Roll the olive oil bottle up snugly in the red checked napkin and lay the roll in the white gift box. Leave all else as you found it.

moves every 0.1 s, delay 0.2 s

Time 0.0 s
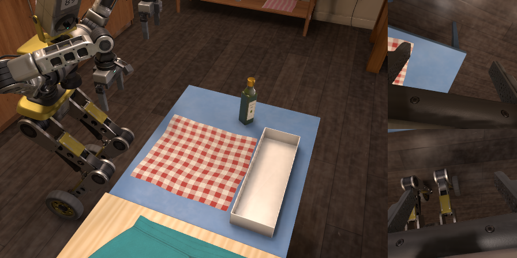C543 R432685486500600500472500404110e367642458 L459668574500600500527500596110e426628637

hold
B502500496
B509500487
B518500474
R501501499 B526499462
B534498451
R499500499 L500500498 B540498441
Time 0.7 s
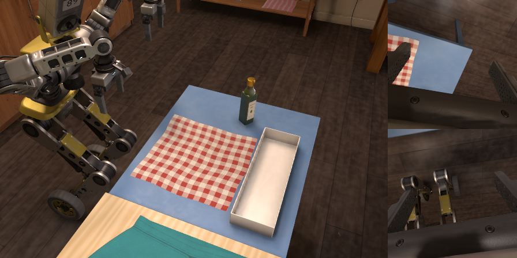C543 R432685481500600500467500406110e366642456 L463668567500600500533500594110e432628633

B545498433
B548497428
B550496426
B550496426
B549497427
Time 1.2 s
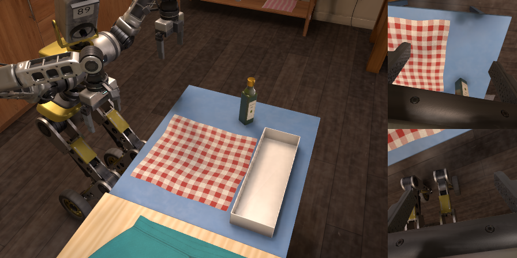C543 R429685456500600500445500416110e360642449 L481668532500600500555500584110e465628605

B546497431
B542497438
B536498446
B529499456
B521499468
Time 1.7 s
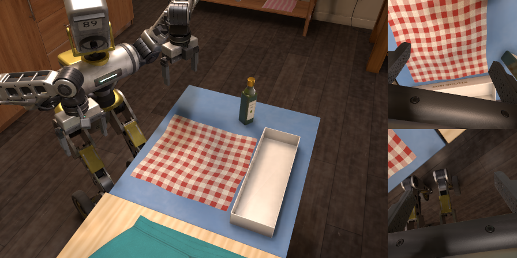C543 R420685431500600500425500433110e351642442 L490668491500600500574500567110e494628565

L500500501 B513499481
R500500500 B506500494
R501500501 L501500502 B511501511
B525501529
R503501499 B539501541
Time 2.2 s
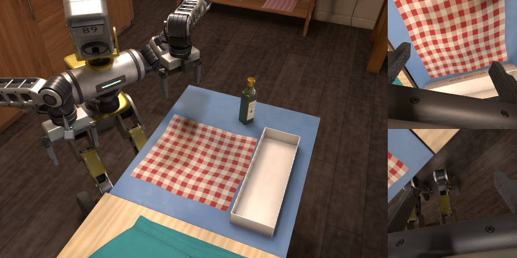C543 R416685423500600500420500440110e347642440 L490668477500600500580500561110e502628547

L502501498 B542501543
B535501535
B519501519
R498499500
hold
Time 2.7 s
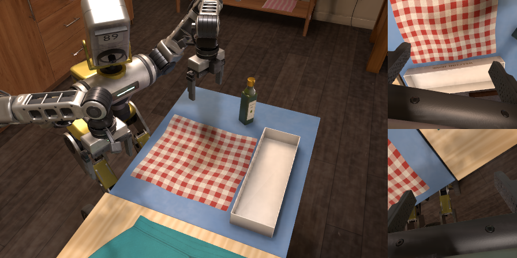C543 R445685411500600500429500429110e372642419 L511668475500600500571500571110e512629546

hold
hold
hold
hold
L504505504500496496500
L509511510499490492500
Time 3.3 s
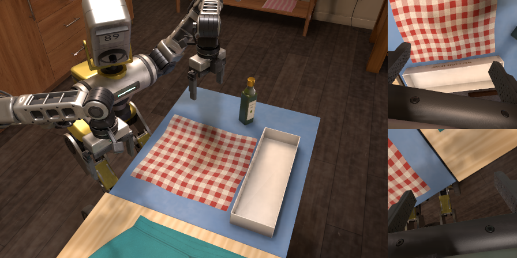C543 R444685412500600500429500429110e374642418 L510668476500600500571500571110e512629546

L514518518498483486500e504502520
L519524523498477481500e511508521
L522526525498475479500e513510518
L523526527498474479500e510509514
L522526528498473479500e506506510
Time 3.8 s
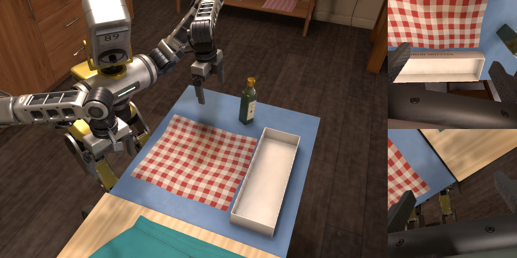C543 R444685412500600500429500429110e374642418 L516675483520598500550489586110e514630554

L521526528498473478500e506505505
L521525528497474478500e506505499
L520525529497474478500
L520525530498474479500
L520526529498474479497
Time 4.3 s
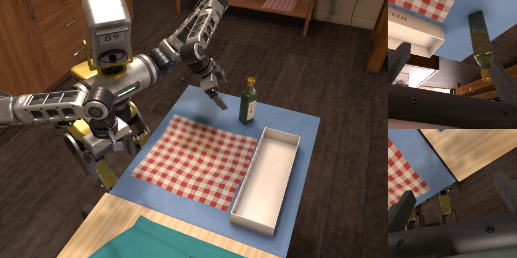C543 R444685411500600500429500429110e374642418 L528690498555582515497484599110e519633558

L521530527498477481500
L520533525498481485500
L517529519499488490500
L512521511499494495500e506507492
L506511505
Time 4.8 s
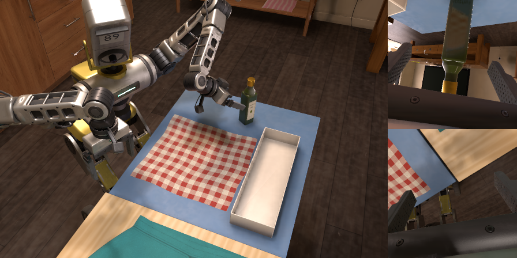C543 R444685411500600500429500429110e374642418 L540706513569560540452497587107e521635550

hold
hold
hold
L504504502500500500495
L510509506500500500487
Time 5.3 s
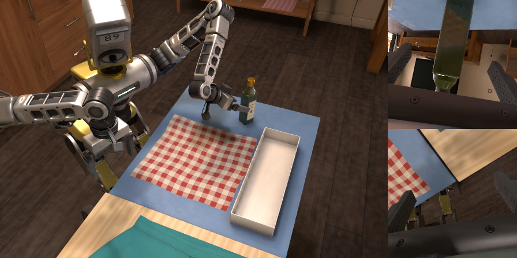C543 R444685411500600500429500429110e374642418 L543711516569557543447500585107e523637548

L515515510
L518518512500500500494e516519512
L520520512e522528517
L520519512500500500497e520529519
L515515510e513522515
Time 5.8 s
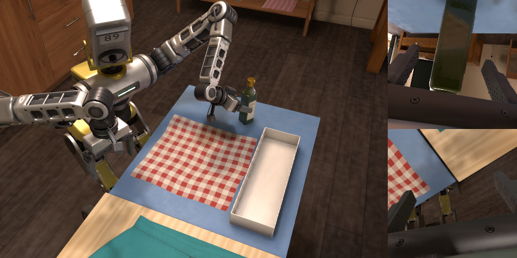C543 R444685411500600500429500429110e374642418 L549717520569557543447500585088e527642551

L509509506e508514510
L504504503e503507504
Le501502501
L500500500
L500500500500500500460
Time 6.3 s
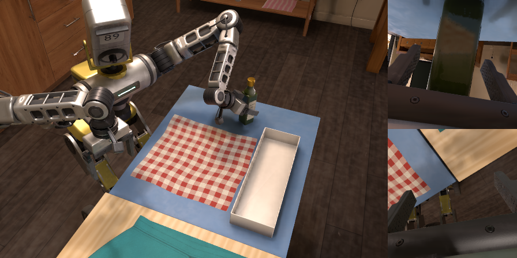C543 R444685411500600500429500429110e374642418 L556724524569557544447500585085e534652558

L500500500500500500460
L500500500500500500460
L500500500500500500460
L500500500500500500490
L500500500500500500490
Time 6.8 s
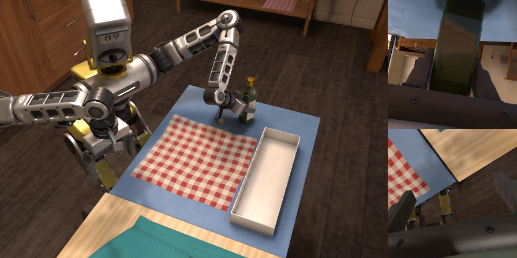C543 R444685411500600500429500429110e374642418 L556724524569557543447500585047e534653558

L500500500500500500490
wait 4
R498506501503502495500 L498491499
R496514503506504489500 L495483496499499501500
R492524504510506482500 L486477487494497505500
R491530506513508476500 L477479478488495510500
R490533507514509472500 L471490472483494514500
R490533507515509471500 L469501469480493516500
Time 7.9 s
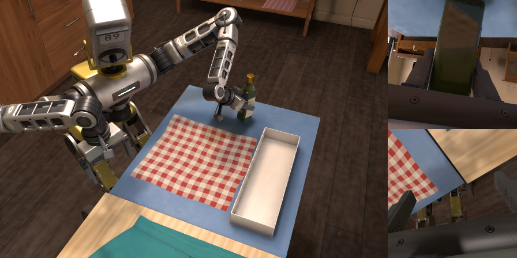C543 R443691413516598508427517434110e364651416 L553719522566562542445501584048e532650560

R490532506515509472500 L468507468479492518500e502504501
R492530506515510474494 L468507467479492518500e502505501
R505526507513513481500e480557524 L468506467479492518500e503507502
R522520507510516491494e493514509 L468506467479492518500e504509503
R533511506506515503500e510472486 L470505468480492517500e505510503
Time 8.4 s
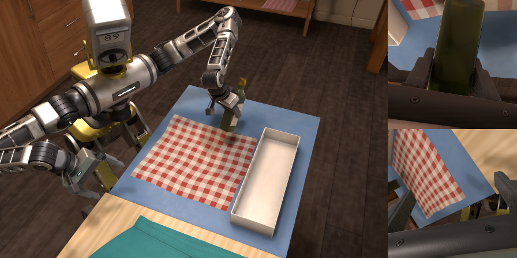C543 R438708416565572525440569458104e338696422 L536718505538590522432511573048e533651561

R538503505504513511500 L472504470482493515500e505510503
R539499504502513515493 L473504471482493515500e504510502
R541498505501513516500e555421477 L472503471482493516500
R543498505501514516493e567431484 L472502470481493516500
R546498507502514517500e575439493 L471502468480493517500
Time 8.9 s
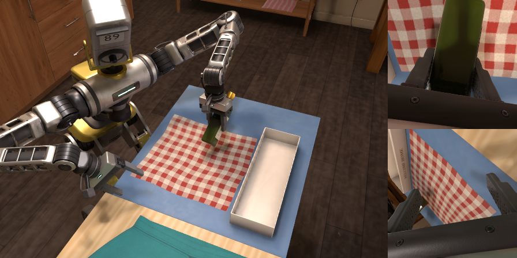C543 R455714420567573514429568484091e346677415 L520721488507599490420512558048e535656563

R547497507502514518493 L470503468480493517500
R548496507501515518500e582463508 L473509470482493516500
R546496509501514517493e577489504 L478515475484494513500
R536498509501510513500e559522491 L486516486490496508500
R523499506501506508500e539549480 L494514495
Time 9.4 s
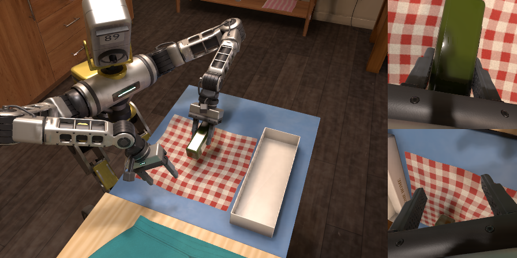C543 R480712423541591502409541507077e387647412 L505724472481588456410503544048e538663563

R510498500501504504500e521547482 L498513499
R503499498500503501500e508525491 L499513500
Re501507497 L499511501500500501500
L499507501
L500502500500500500500
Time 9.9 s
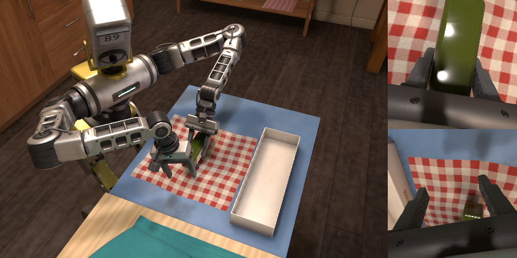C543 R491712425527596500406527520070e407663406 L501733468477582448409500541048e540668561

R500500500
hold
R499500499500500500475
R492500497e491494500 L500501500
R482499493500500501500e480489500 L500504500
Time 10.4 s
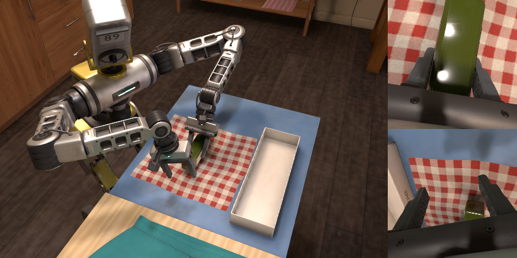C543 R491712425528596500406527520070e407664406 L501735468477582448409500541048e540669561

R467498487500501501500e467485501 L500506501
R456498482501502502500e455483503 L500505501
R450498480501502502500e450487505 L500504501
R448498479500502503500 L501504500
R447498479500501503500 L500503500
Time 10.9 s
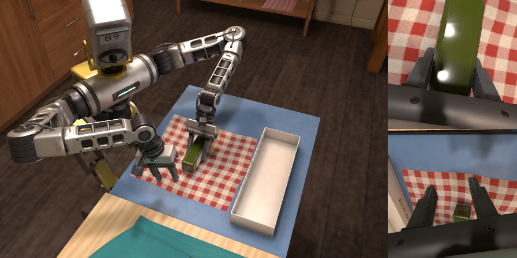C543 R478711420526597499406525521045e393658407 L501737468476582448409500541048e540670560

R447499478501501503500
R450499479500502503500 L500500501
R454499481500502503500
R466499486
R479499491500501502500
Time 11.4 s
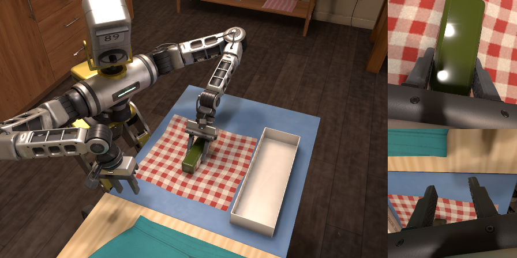C543 R450710408522598500405522524045e366663409 L501739468477582447409500541048e541670560

R491499495
hold
hold
R500500500
hold
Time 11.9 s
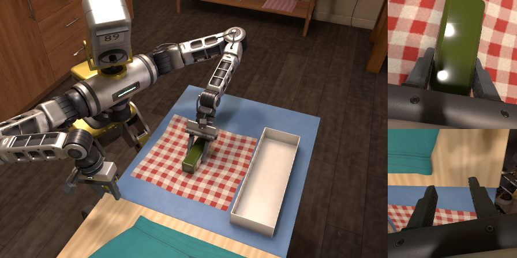C543 R439710404520598500405520526045e357668411 L501739468477582447409500541048e541670560

R499500500
R498500499500501500500
R497500497500502499500
R496499495500504499500
R494499494500505498500
R493500493500506498500e490501505
R492501492500507497500e488502506
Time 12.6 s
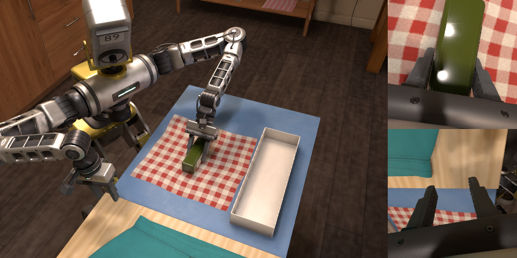C543 R438710403521598499406520529045e356669411 L501739468477582447409500541048e541670560

R491500492500507496500e487506506
R490501492501508496500e486507507
R491502492501509495500e487508507
R492503492502509494500e486511507
R493504493503508494500e487514506
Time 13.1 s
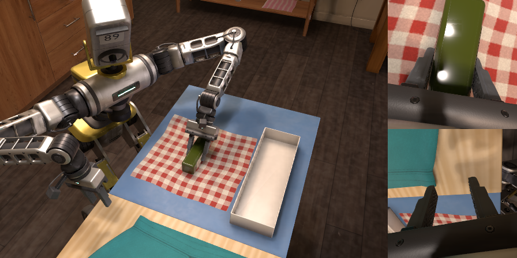C543 R433710399527596497412526541045e349671414 L501739468477582447409500541048e541670560

R495505494503508493500e488516506
R497506496504508493500e489519505
R501507498504508492500e491521504
R504508500505507492500e494522502
R509507503506505491500e496522501
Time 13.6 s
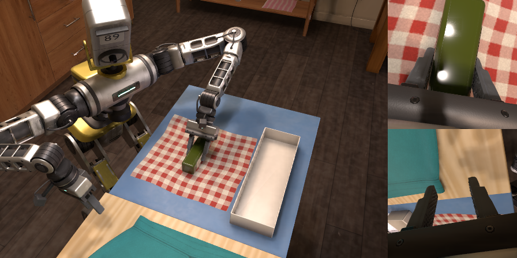C543 R430713395538592497424533556045e342679418 L501739468477582447409500541048e541670560

R513508505506504491500e500524499 Le500501501
R517506507506502491500e503525497
R524504511506501490500e509526494
R526504513506500491500e512525493
R528502515505498491500e515520492
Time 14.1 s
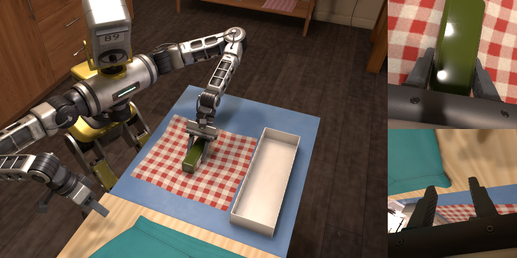C543 R435716397553585502436538566045e341692418 L501739468477582448409500541048e541671560

R530500518505496492500e518517490
R531497520504496493500e520514489
R531496522503495494500e521511489
R530495524503494494500e523506489
R529493525502493495500e522504489
